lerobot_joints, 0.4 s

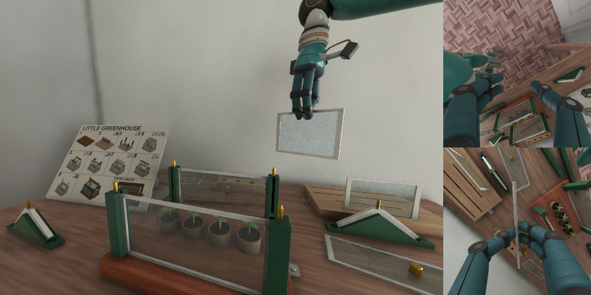R joints 106 84 -80 89 112 -99 -78, 459 -362 281, -2 6 -100, -31 95 6, 0, tips 0 -8 144, 12 6 146, -12 6 146. L joints 115 89 -73 123 -57 100 77, 315 255 312, 0 0 -100, 97 26 0, 45, tips 0 32 146, 12 -31 147, -12 -31 147. Torso joints 482. Base. Head -22 8. Camera 194 -35 248, 92 -37 -14, -37 -93 0
{"right_j1.pos": 106.1, "right_j2.pos": 83.5, "right_j3.pos": -80.4, "right_j4.pos": 88.6, "right_j5.pos": 112.0, "right_j6.pos": -98.8, "right_j7.pos": -78.5, "right_grip.pos": 0, "right_thumb_x.pos": 0.0, "right_thumb_y.pos": -8.0, "right_thumb_z.pos": 144.3, "right_index_x.pos": 11.5, "right_index_y.pos": 6.4, "right_index_z.pos": 145.8, "right_middle_x.pos": -11.5, "right_middle_y.pos": 6.3, "right_middle_z.pos": 145.9, "left_j1.pos": 115.0, "left_j2.pos": 89.1, "left_j3.pos": -72.7, "left_j4.pos": 123.2, "left_j5.pos": -56.7, "left_j6.pos": 99.7, "left_j7.pos": 77.3, "left_grip.pos": 36, "left_thumb_x.pos": 0.0, "left_thumb_y.pos": 31.5, "left_thumb_z.pos": 145.6, "left_index_x.pos": 11.5, "left_index_y.pos": -30.6, "left_index_z.pos": 146.6, "left_middle_x.pos": -11.5, "left_middle_y.pos": -30.9, "left_middle_z.pos": 146.9, "t1.pos": 482.3, "forward.pos": 0.0, "left.pos": 0.0, "turn_left.pos": 0.0, "pan.pos": -21.9, "tilt.pos": 8.0}

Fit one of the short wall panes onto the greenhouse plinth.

{"right_j1.pos": 111.1, "right_j2.pos": 69.8, "right_j3.pos": -81.0, "right_j4.pos": 87.0, "right_j5.pos": 113.5, "right_j6.pos": -96.4, "right_j7.pos": -47.0, "right_grip.pos": 0, "right_thumb_x.pos": 0.0, "right_thumb_y.pos": 20.2, "right_thumb_z.pos": 125.7, "right_index_x.pos": 11.5, "right_index_y.pos": -15.6, "right_index_z.pos": 133.8, "right_middle_x.pos": -11.5, "right_middle_y.pos": -16.6, "right_middle_z.pos": 133.3, "left_j1.pos": 114.8, "left_j2.pos": 89.0, "left_j3.pos": -72.8, "left_j4.pos": 123.1, "left_j5.pos": -56.8, "left_j6.pos": 99.6, "left_j7.pos": 77.1, "left_grip.pos": 36, "left_thumb_x.pos": 0.0, "left_thumb_y.pos": 31.7, "left_thumb_z.pos": 145.6, "left_index_x.pos": 11.5, "left_index_y.pos": -31.2, "left_index_z.pos": 146.6, "left_middle_x.pos": -11.5, "left_middle_y.pos": -31.1, "left_middle_z.pos": 146.9, "t1.pos": 482.7, "forward.pos": 0.0, "left.pos": 0.0, "turn_left.pos": 0.0, "pan.pos": -21.9, "tilt.pos": 8.0}
